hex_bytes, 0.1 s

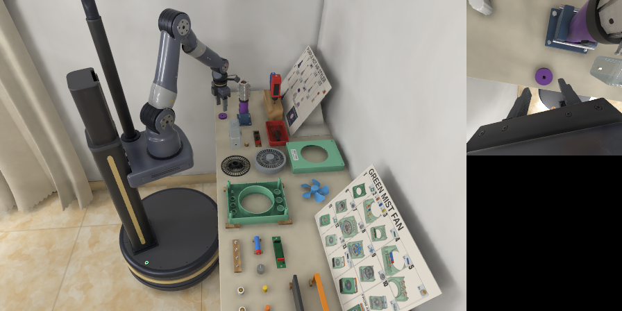R -86 932 1374, -1 100 -1, 51 0 -86, 57. Base. Camera 1764, -2 68 73, 100 3 0

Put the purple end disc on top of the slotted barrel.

80D8048438008008007AD800800800
